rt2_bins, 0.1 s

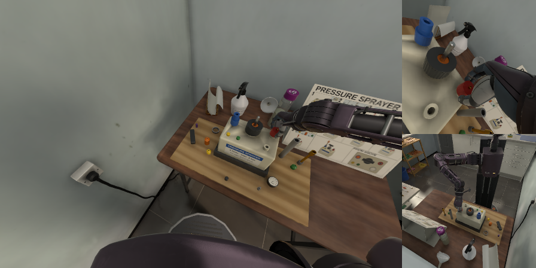R 482 -237 194, -1 0 -100, 100 -1 -1, 34, tips 13 16 104, 20 62 105, 5 63 106, -8 34 53, -18 33 49. Base. Camera 124 6 612, 59 8 -80, 12 -99 0

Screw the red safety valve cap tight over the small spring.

0 127 128 128 128 128 158 147 128 128 128 128 128 128 128 128 128 128 128 128 128 128 128 128 128 128
